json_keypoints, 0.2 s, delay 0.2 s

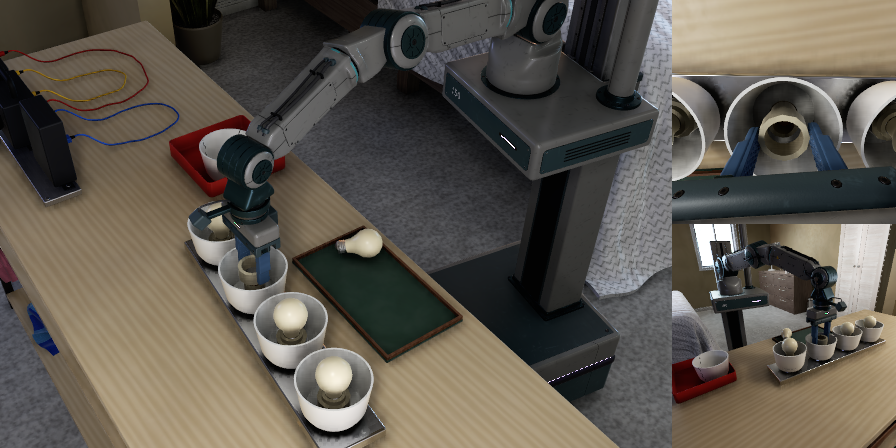R 747 221 99, 1 0 -100, 19 -98 0, 51. Camera 1050 1221 1087, -32 -69 -65, -91 42 0
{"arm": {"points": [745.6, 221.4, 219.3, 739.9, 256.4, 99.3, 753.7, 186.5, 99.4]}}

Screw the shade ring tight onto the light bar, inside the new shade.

{"arm": {"points": [746.0, 221.8, 203.1, 741.3, 254.1, 83.0, 754.0, 189.6, 83.1]}}
